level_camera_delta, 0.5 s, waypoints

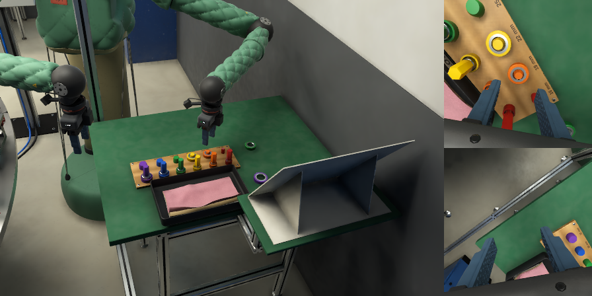R -366 760 893, 0 100 0, 5 0 100, 59. L 16 891 1114, -1 100 0, 42 1 91, 46. Base. Camera 1771, 5 64 76, 100 -7 0

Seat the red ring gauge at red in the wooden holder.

R500500500 L541500490500499500503 B500500500
